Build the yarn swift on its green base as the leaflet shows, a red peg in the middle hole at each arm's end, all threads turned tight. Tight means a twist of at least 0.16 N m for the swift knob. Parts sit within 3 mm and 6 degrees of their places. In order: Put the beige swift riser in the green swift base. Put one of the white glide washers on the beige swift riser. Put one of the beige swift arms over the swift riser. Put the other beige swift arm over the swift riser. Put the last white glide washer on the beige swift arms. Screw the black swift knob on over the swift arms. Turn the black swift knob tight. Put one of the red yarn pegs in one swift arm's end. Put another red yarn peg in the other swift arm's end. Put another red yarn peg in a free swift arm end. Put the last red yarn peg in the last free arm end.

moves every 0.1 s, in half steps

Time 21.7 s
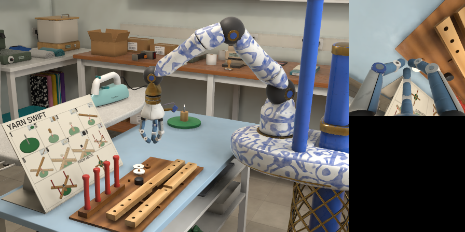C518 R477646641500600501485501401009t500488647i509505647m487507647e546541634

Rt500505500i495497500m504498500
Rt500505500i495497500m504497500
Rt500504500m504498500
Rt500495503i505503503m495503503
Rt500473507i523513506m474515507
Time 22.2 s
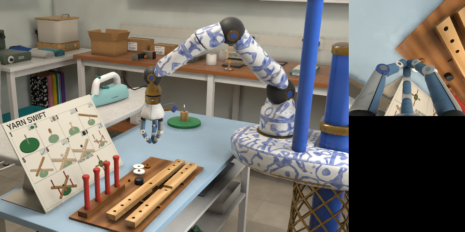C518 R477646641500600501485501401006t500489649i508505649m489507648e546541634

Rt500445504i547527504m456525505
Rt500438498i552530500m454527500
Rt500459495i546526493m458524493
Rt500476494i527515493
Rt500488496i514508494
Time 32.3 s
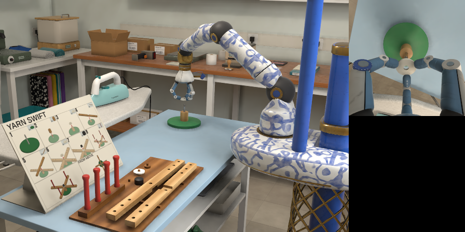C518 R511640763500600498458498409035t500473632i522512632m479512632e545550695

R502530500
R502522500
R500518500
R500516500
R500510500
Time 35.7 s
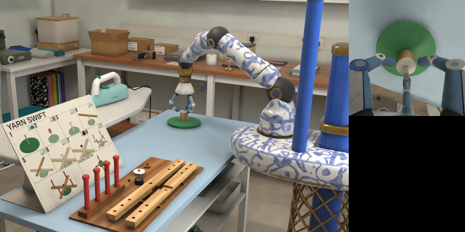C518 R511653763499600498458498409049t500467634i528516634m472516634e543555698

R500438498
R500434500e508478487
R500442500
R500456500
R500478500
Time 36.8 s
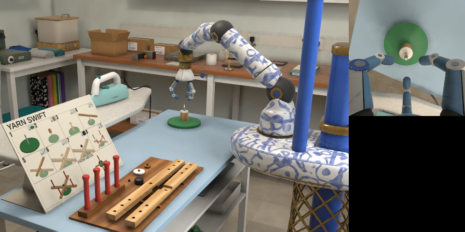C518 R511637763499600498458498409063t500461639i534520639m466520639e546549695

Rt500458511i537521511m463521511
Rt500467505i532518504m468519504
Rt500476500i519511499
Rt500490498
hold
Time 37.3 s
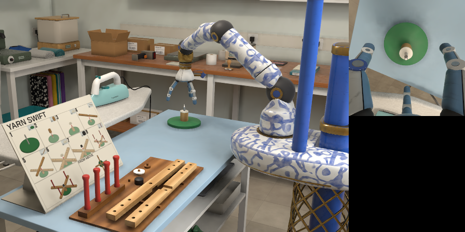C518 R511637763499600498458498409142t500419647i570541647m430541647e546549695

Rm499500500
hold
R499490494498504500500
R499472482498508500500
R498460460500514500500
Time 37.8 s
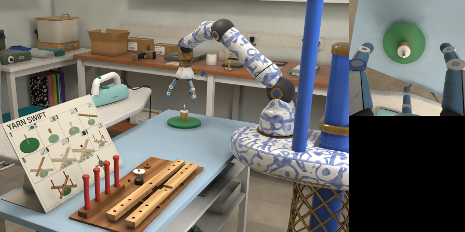C518 R511634760499600497454497411142t500418646i571541647m429541647e547547694

R495460432502520500500
R493468404500524500500
R493476382500528500500e521448414
R494482371500530498500e526452409
R491488368500530498500e531458414
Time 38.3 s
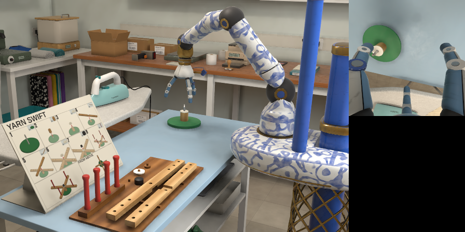C518 R509627732499600499435498424142t500418646i571541647m429541647e552534674

R491494368498530498500e535462424
R491498366498532500500e537468429
R491500366498532500500
R491502366498530498500
R491504366498530498500
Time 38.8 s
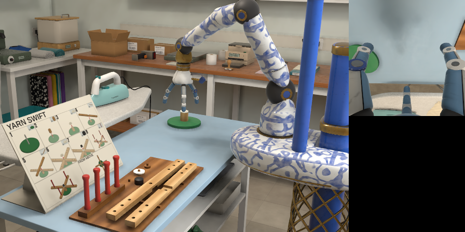C518 R506627698498600499416498445142t500418646i571541647m429541647e562526656

R491506366500530498500
R493508365498530498500
R491510368498530500500e523496454
R492510370498532500500e517500451
R491512366498532500500
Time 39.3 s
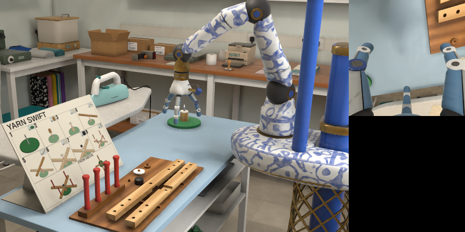C518 R503629662499600500404499471142t500418646i571541647m429541647e570523643

R489512368498530500500
R489514368498530500500
R491516368498530500500
R491518368498530500500e500524435
R492518370498530500500
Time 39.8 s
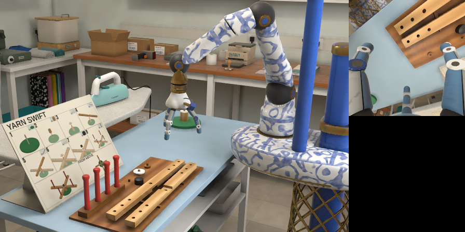C518 R501634628499600500400499499142t500418646i571541647m429541647e571527628

R490520370498530500500
R490524370498530500500
R492528370498530500500
R492532372498530500500e495554428
R491536378498530500500e495560428
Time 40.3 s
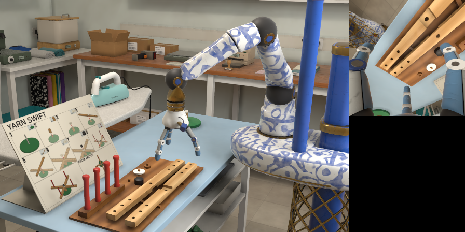C518 R498641594500600501404500526142t500418646i571541647m429541647e569538610

R491542390498528502500
R492546412498522502500
R494544438496518501500
R495540466496512501500
R496530486498508502500
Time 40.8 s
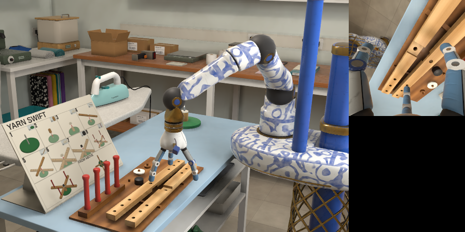C518 R497652576500600500410500543142t500418646i571541647m429541647e567552598

hold
hold
hold
hold
Rt500502500i498499500m502499500
Rt500510503
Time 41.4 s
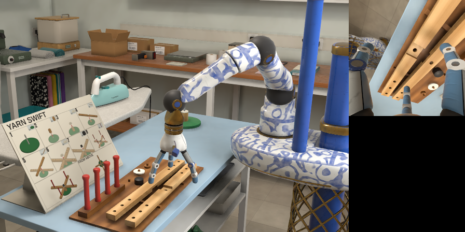C518 R497653576500600500410500544142t500419646i570540647m430540647e566552597

Rt500522507i498499500m502499500
R500500500t500522506i499499500m501499500
Rt500522504
Rt500523502m501500500
Rt500523501
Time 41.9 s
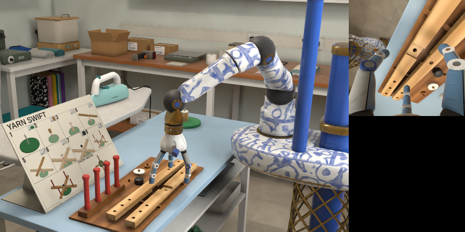C518 R497653576500600500410500544120t500453654i568539647m432539647e566552597

Rt500520500
Rt500514499
Rt500508498
Rt500505498
Rt500504498
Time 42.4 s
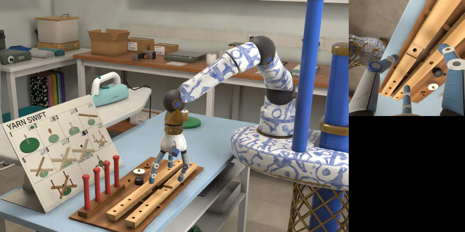C518 R497653576500600500410500544107t500472652i568539647m433539647e566552597

R500502500t500505497
R503514504t500506497
R505528505t500506497
R505538505t500505497
R502542502500498500500
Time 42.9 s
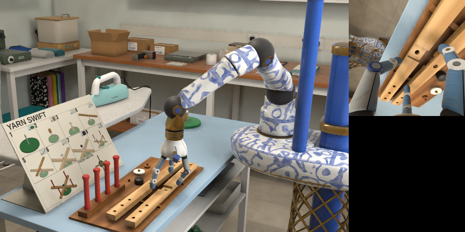C518 R497659577500600500410500544102t500480647i568539647m433539647e565554596

R500538502
R500528500
R502516500
hold
hold
hold
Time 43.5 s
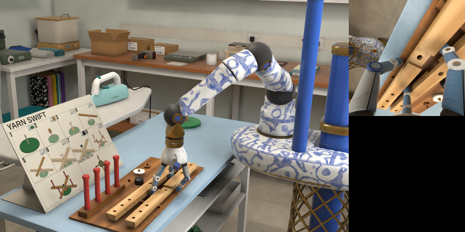C518 R497664577500600500410500543101t500481647i568539647m432539647e564557595

Rt500515496i498499499m502498499
hold
Rt500515495i497499500m503498500
Rt500516493i496497500m505497500
Rt500517491i495495501m506495501
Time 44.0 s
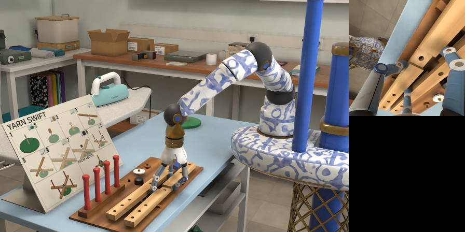C518 R497664577500600500410500543090t500494644i565540646m435540646e564557595

Rm505494501
Rt500513493i496492502m504492502
Rt500512493m504491502
Ri497491501
hold
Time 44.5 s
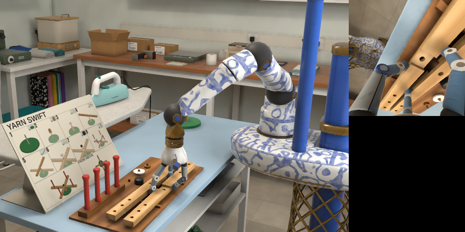C518 R497664577500600500410500543090t500496644i565541645m435541645e564557595

hold
R500486502
R500474502
R500468500e511488502
R502472500e510492500
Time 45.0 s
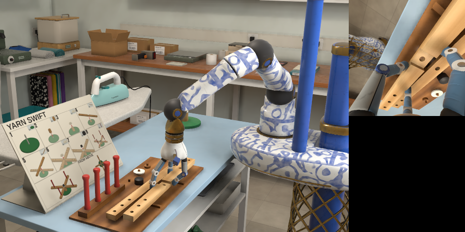C518 R497660577500600500410500543089t500496644i565541645m435541645e565555596

R502482498
hold
hold
hold
R500480510500502500500
R502460524498504500500
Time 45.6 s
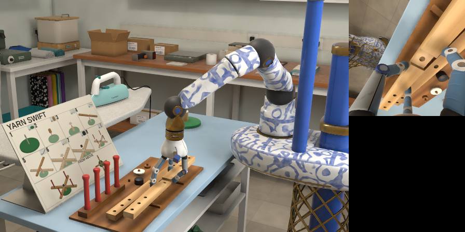C518 R497657577500600500410500543089t500496644i565541645m435541645e566554596

R506448548498506500500
R507448570500506500500
R507450594500508498500
R510454612500510498500
R511458624500510498500e512450551
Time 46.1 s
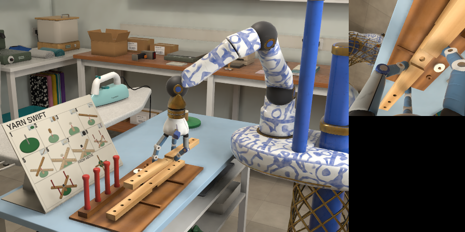C518 R499644597500600499413501549089t500496644i565541645m435541645e569540608

R513464623502510498500
R511468624502510500500
R512470628502510500500
R512472628500510498500
R512474626500510498500
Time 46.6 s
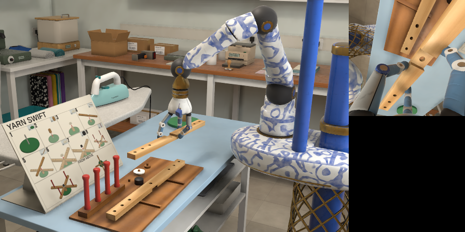C518 R503636630500600498418501557089t500496644i565541645m435541645e571530623

R512476628502508498500e497480547
R514476627502508498500e495486543
R512478626502510500500e490488542
R512480628502510500500e486492543
R512480628502510500500e480496542
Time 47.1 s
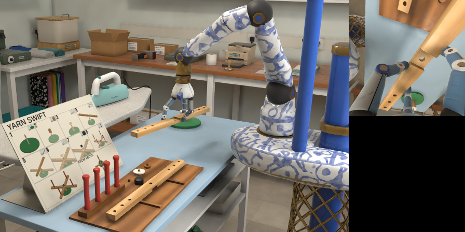C518 R507631663501600498423502563089t500496644i565541645m435541645e569525635

R512482628500510500500e476502540
R512482628500510500500
R512484628502510500500
R512484628502510500500
R512488628502508500500
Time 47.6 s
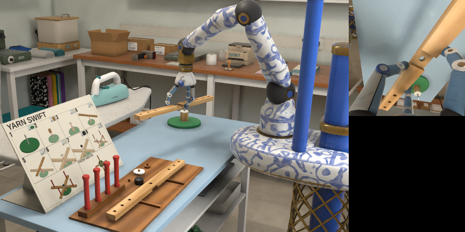C518 R510627696501600497429503570089t500496644i565541645m435541645e562527647

R510488628502508500500e449526549
R512490628500510500500
R512492626500510500500
R512494628502510500500
R512498628502510500500
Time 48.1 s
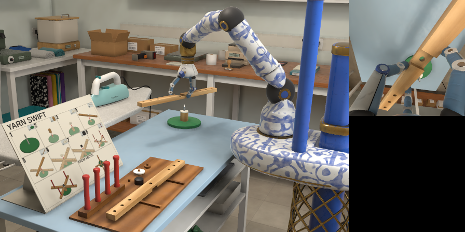C518 R514624730502600496435504576089t500496644i565541645m435541645e549535664

R512502626502508500500e460548583
R511506624502508500500e467552586
R510514616502508502500e476554589
R509522598500508502500
R506528576500506502500
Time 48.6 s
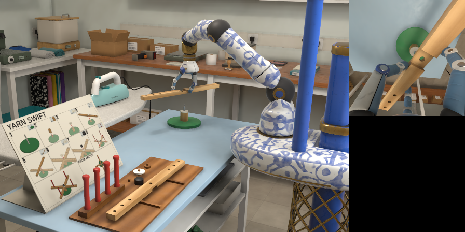C518 R517627760502600496441505581089t500496644i565541645m435541645e542549687

R502532548502504502500
R500530526502504502500
R499518508
hold
hold
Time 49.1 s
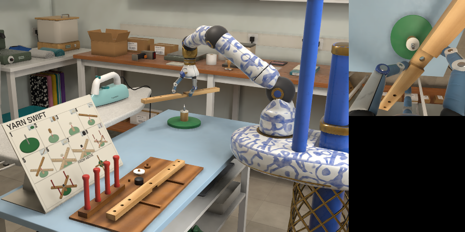C518 R518634767502600496443504582089t500496644i565541645m435541645e541554693

hold
R508510489502500502500
R517524479505500503500
R515530479
R508532489502500502500
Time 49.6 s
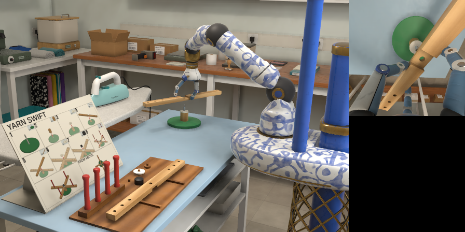C518 R520638764500600498443502582089t500496644i565541645m435541645e541552690

R503528495
R502520498
R502516500
R500516500
R500510500
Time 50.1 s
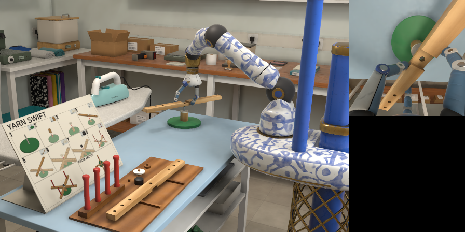C518 R520644764500600498443501582089t500496644i565541645m435541645e540553690

hold
hold
hold
R500500498
R500504498
R500510500
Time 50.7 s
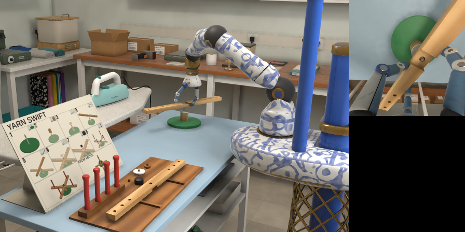C518 R520645763500600498443501582089t500496644i565541645m435541645e539553690

R502514500
R502516500
R502516498e492510499
R502518498
R502516498
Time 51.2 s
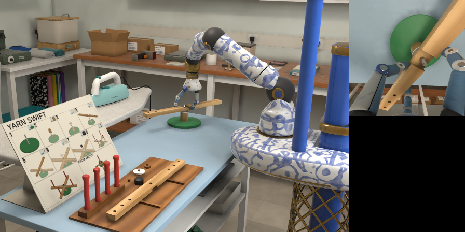C518 R520650763500600499443501582089t500496644i565541645m435541645e538556691

R502510498
hold
hold
hold
Rt500492498i507504498m493504498
Rt500492499i508504498m492504498
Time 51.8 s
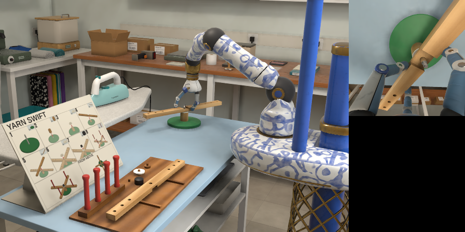C518 R520651763500600498443501582094t500494642i567543644m433543645e538556691

Rt500492499i509505497m491505497
R500500500t500490499i509504496m493504497
Rt500487502i505502499m496502499
Rt500484504i502499501m498499501
Rt500487505i499497503
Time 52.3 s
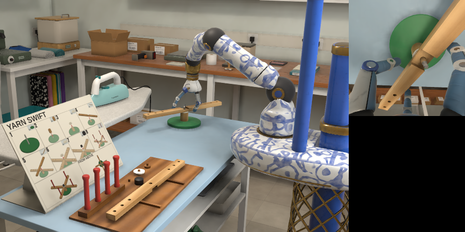C518 R521651763500600498443501582120t500475645i577547642m424547642e538556691

Rm500497502
Ri499498502
Rt500499500i500498501
Rt500501499
Rt500502498
R500496500i499497501
R500476500
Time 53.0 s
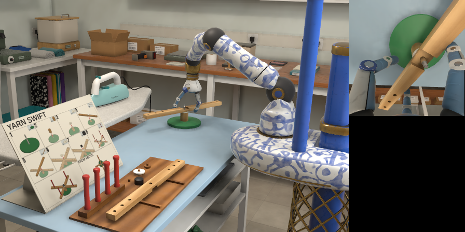C518 R520651763500600498443501582120t500472645i576545644m424544644e538556691

R499454496i498496501
R497438480500498500500i499498500
R491434459500496500500i500501500
R486442423500494500500
R481456394500492500500i501502499e517448412
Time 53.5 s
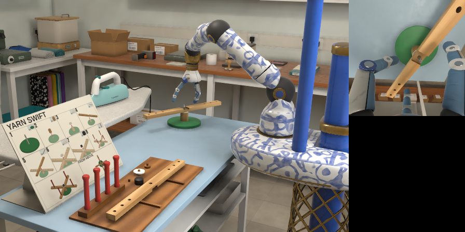C518 R519637755499600499441500581119t500472645i576543644m424544644e542546682

R476472374498490498500
R475482368498490498500t500499501
R475488366498490498500i501501500
R475492364500490498500
R475496364500490500500e536470421
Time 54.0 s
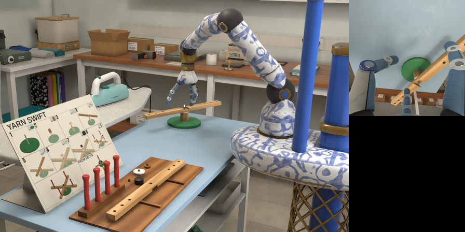C518 R512632721500600500434500575121t500471646i577544644m424544644e550534658

R475498364498490500500e537476427
R475500366498490498500t500501500
R475502366498492498500
R475504366498492500500
R473506367498490500500
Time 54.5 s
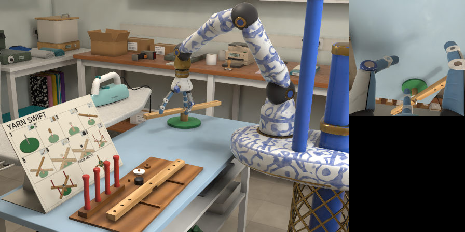C518 R505632686500600500428500569120t500472646i577544644m424544644e560529641

R475508366498490500500e522502446
R475508366498490500500
R475508366500490500500
R473510369500490500500
R475514368498490500500
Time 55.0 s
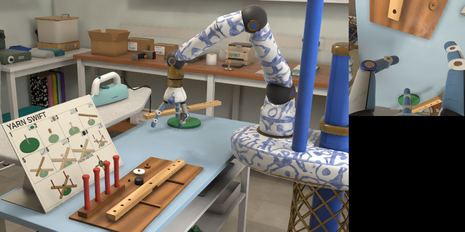C518 R498634651500600501422500563120t500472646i577544644m424544644e564531627

R475516368498490500500e502526447
R475516368498490500500e499532443
R475518368498490500500e497536444
R475522370498490502500
R473526371498490502500
